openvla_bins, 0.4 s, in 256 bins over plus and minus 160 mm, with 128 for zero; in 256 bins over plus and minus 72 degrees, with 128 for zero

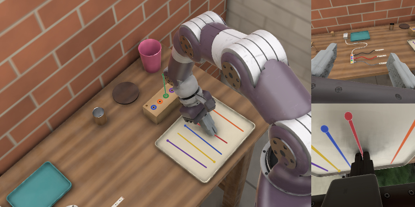R 167 80 1224, 47 74 49, 65 -66 37, 2. L 5 367 716, -62 -40 68, 79 -38 49, 94. Camera 1098, -8 -55 -83

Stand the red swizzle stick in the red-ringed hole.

125 111 109 133 121 135 1 128 128 128 128 128 128 255
